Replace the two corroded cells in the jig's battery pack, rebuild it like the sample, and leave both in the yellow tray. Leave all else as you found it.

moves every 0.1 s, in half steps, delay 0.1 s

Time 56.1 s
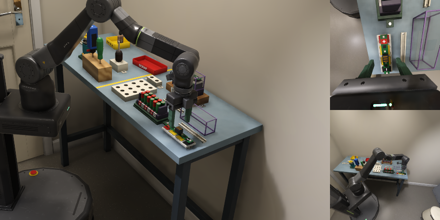C530 R526698568500600500580500560064e451603610

hold
R499498502
hold
hold
R500512500
R502528501
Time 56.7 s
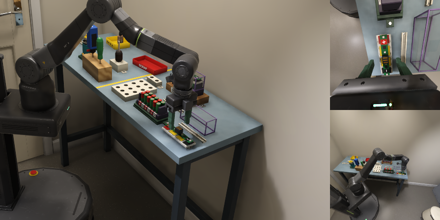C530 R526699568500600500580500560064e452604610

R502542501
R499548502
R497542500
R499528502
R499514502
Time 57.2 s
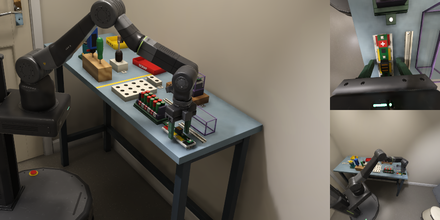C530 R527710568500600500580500560064e455608609

hold
hold
hold
R499498502500500500477
hold
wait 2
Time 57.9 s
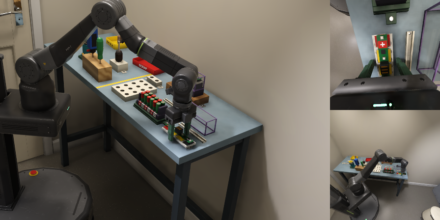C530 R527712568500600500580500560064e456609609

hold
hold
R499490502500500500492
R499478502
R497460500
R496442502
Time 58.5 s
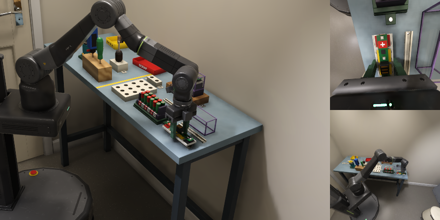C530 R527709568500600500580500560046e456608609

R496428505
R493420512
R483430530
R468450554
R457472576
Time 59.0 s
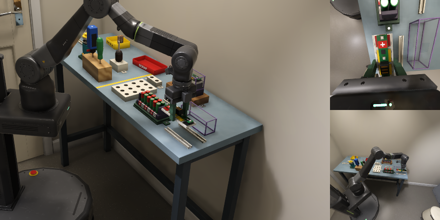C530 R524691572500600500580500559046e449600612

R450488588
R446496593
R446498593
R447498591
R450500588
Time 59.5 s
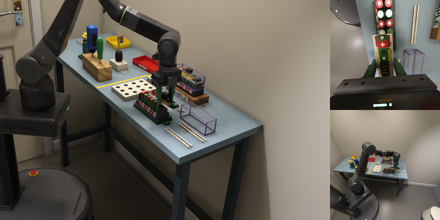C530 R511689596500600500580500560046e436587624

R454502579
R463504563
R474508543
R486516522
R492516509
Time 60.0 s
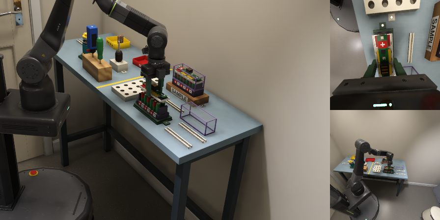C530 R501691613500600500580500560046e427582632

hold
R498498499500502500500
hold
hold
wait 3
R497508500
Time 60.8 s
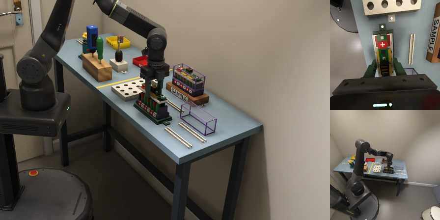C530 R501693613499600500581501559046e427582633

R497516500500498500500
R497516500
R497514500
R497512500
R497510500
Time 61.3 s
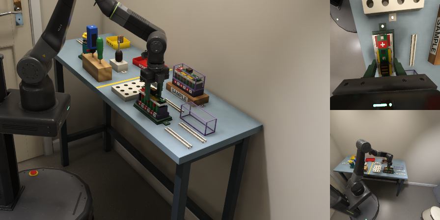C530 R501696613499600500580501560046e429583632

R497504500
hold
hold
R500500500500500500514
hold
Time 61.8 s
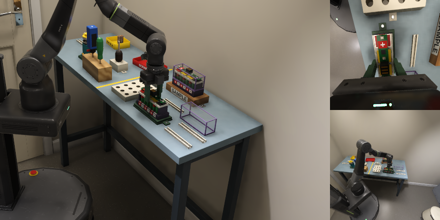C530 R501698613499600500580500560046e430583632

hold
R497500500
hold
hold
hold
R497482500
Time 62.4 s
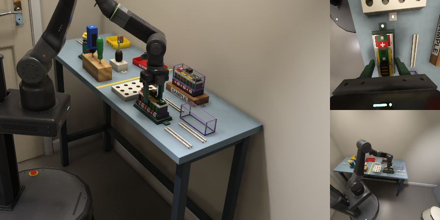C530 R501698613499600500580501560060e430583632

R500462500
R501442498
R509432495
R534442484
R560466475500500500512
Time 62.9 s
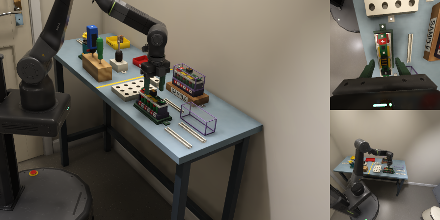C530 R502687613500600500580500560060e425581632

R584486466
R597496459
R601500457
R601500457
R597504459
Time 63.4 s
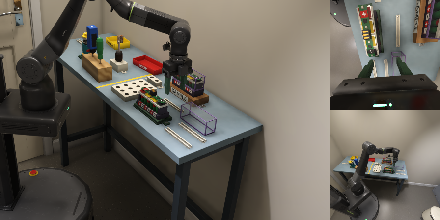C530 R525682604499600500580501560072e442591628

R592514462500500497500
R567534473
R541550482
R518546491
R504534498
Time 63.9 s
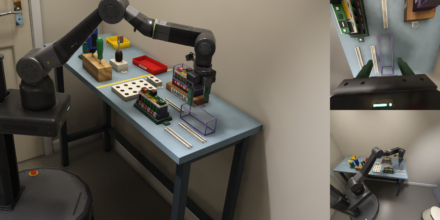C530 R546689595500600500580500559072e460609623

R499516502
hold
hold
hold
hold
R497512500
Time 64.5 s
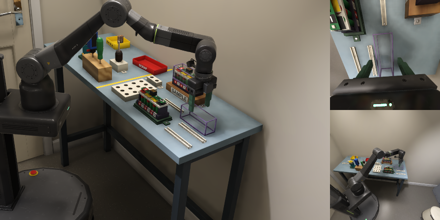C530 R546694595500600500580500559072e461611623

R497526500
R499538502
R499542502
R497538500
R497528500
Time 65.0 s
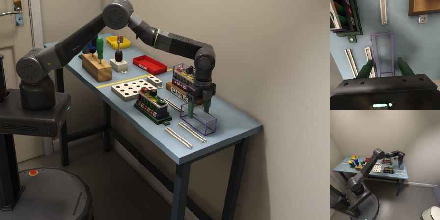C530 R546703595500600500580500559072e463613623

hold
R499502502
hold
hold
R497498500500500500476
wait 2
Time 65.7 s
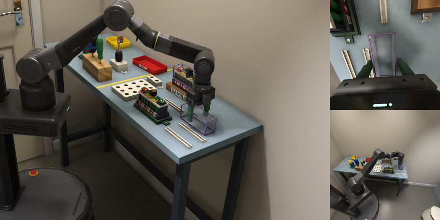C530 R546706595500600500580500559072e464615623

hold
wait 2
R499496502500500500492
R499484502
R499468502
R497444500
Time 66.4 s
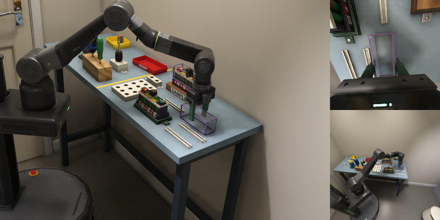C530 R546705595500600500580500559054e464614623

R497428500
R496414502
R489412504
R468420513
R448434522
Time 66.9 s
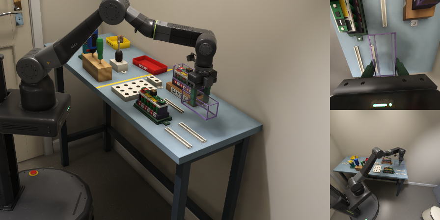C530 R545686595500600500580500559054e459608623

R423456532
R408478538
R403488541
R403492541
R404494540
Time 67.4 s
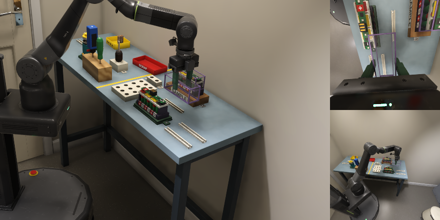C530 R525676603500600500580500560054e440590628

R408494538
R419494534
R436498527
R460508516
R481516507
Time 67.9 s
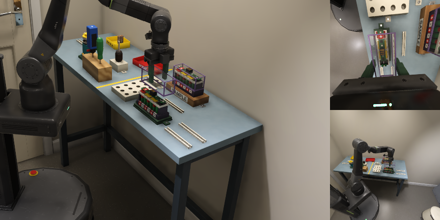C530 R503675612500600500580500559054e421579633

R493512502
hold
hold
hold
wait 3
R497512500
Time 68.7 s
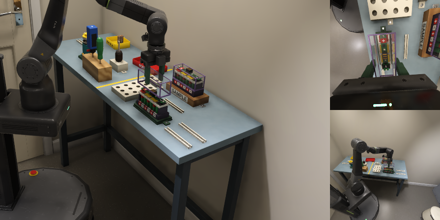C530 R501678613500600500580500559054e420578633

R497526500
R500530500
R498528499
R497526500
R497524500
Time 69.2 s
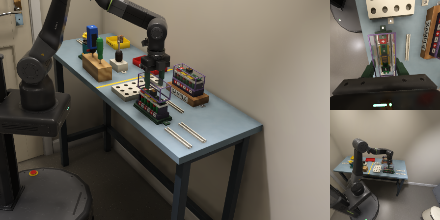C530 R501684613500600500580500559054e423580633

R497526500
R497530500
R497532500
R497532500
R497528500
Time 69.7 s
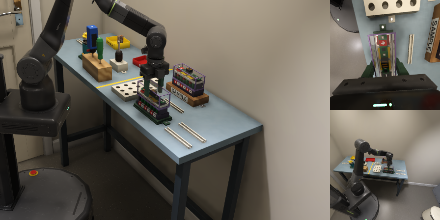C530 R501692613500600500580500559054e427581633

R497522500
R498512499
hold
hold
R499504502
R499510502
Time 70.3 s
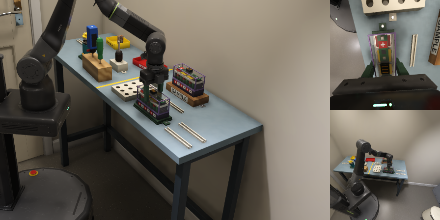C530 R501697613500600500580500559054e429583632

R499514502
R497518500
hold
hold
R497518500
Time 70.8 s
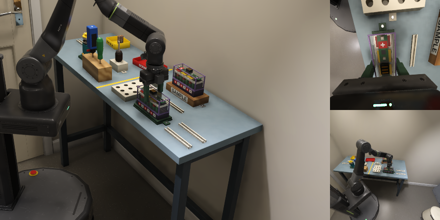C530 R501697613500600500580500560054e429583632

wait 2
R497512500
R497506500
R497500500
R497496500
R497494500
hold
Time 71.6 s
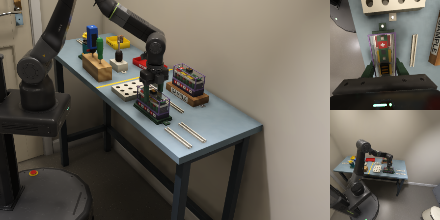C530 R501697613500600500580500560054e429583633

hold
R497496500
R497498500500500500521
hold
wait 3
R500500500
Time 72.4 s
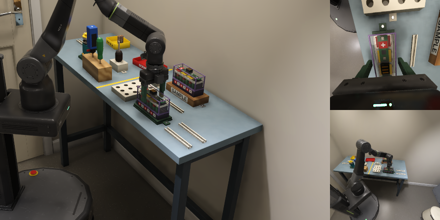C530 R501697613500600500580500560075e429583632

hold
hold
hold
R497482500
R497462500
R496440499
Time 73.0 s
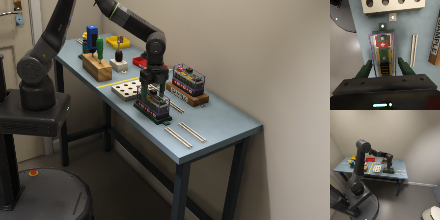C530 R501696613500600500580500560075e428582632

R494424498
R490416494
R486422491
R486442491
R488462493
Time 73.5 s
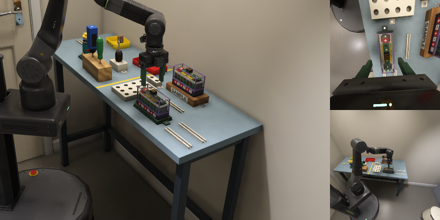C530 R499677612500600500580500559075e418578632

R493480496
hold
hold
hold
hold
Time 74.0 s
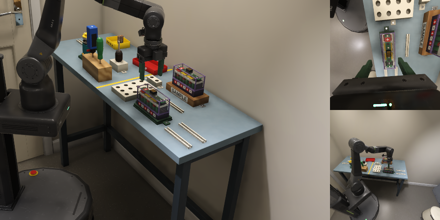C530 R498672611500600500580500560075e415576632

hold
hold
hold
hold
hold
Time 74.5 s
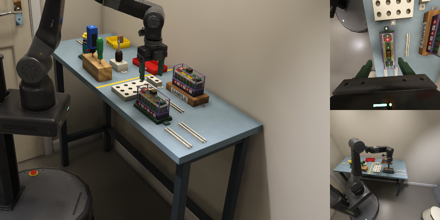C530 R498672611500600500580500560075e415576632

done
